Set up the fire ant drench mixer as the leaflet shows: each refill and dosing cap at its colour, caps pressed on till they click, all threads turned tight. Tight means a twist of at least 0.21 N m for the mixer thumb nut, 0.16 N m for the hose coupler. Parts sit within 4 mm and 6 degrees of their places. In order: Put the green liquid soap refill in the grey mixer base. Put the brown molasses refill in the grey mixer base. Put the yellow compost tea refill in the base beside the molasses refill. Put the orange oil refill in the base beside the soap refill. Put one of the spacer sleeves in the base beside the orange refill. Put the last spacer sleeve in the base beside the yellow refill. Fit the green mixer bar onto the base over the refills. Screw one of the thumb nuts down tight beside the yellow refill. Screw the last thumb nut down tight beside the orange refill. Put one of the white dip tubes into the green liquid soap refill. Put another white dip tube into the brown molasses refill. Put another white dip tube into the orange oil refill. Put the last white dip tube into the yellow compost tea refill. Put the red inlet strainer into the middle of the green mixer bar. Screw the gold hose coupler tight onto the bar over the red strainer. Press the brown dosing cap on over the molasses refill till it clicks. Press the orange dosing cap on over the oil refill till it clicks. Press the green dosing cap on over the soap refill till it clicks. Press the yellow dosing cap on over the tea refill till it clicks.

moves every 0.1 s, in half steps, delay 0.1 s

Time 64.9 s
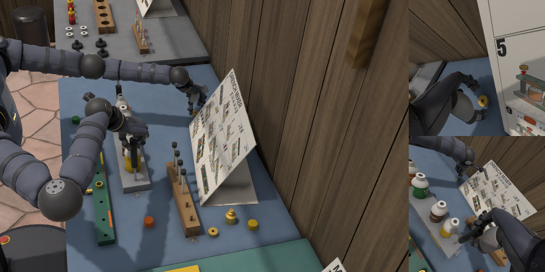C540 R457737516501600504579497561013t516532624i524561626m506559625r490543556l478542551e431691418 L506772619500600500446500416053t515487624i524420625m506419625r490460566l479461560e411720602

R500556500
R500542500
R498528499
R497512501
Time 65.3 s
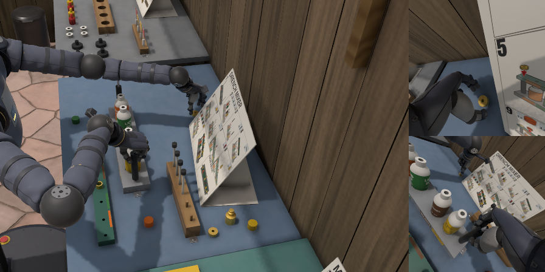C540 R457750516501600504579497561012t516532624i524561626m506559625r490543556l478542551e431696418 L506772619500600500446500416053t515487624i524420625m506419625r490460566l479461560e411720602

R499504502
R500500500
hold
hold
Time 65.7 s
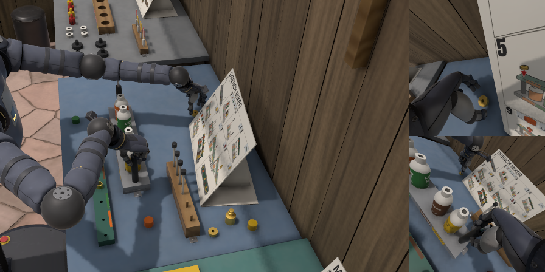C540 R457752516501600504579497561012t516532624i524561626m506559625r490543556l478542551e432697418 L506772619500600500446500416053t515487624i524420625m506419625r490460566l479461560e411720602

hold
Lt500501500i500498500
Lt500506501i500492501m500496500r500501505l501501501
Lt500515501i499485501m499487501r499498527l501503513
Lt500520500i498479499m498480501r497473550l499491537
Lt500518498i497486499m498479500r496441548l493458546
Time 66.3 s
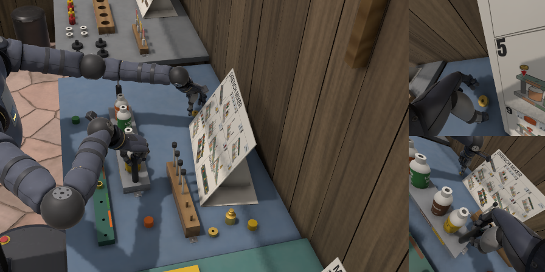C540 R457752516501600504579497561012t516532624i524561626m506559625r490543556l478542551e432697418 L506772619500600500446500416073t515498626i523408627m506411626r490462583l480464568e411720602

Li498491498r498442528l491438529
Rt501520493i498487495 Lm499494499r500459505l494449507
Lr501483498l499473495
Lr500492499l501491496
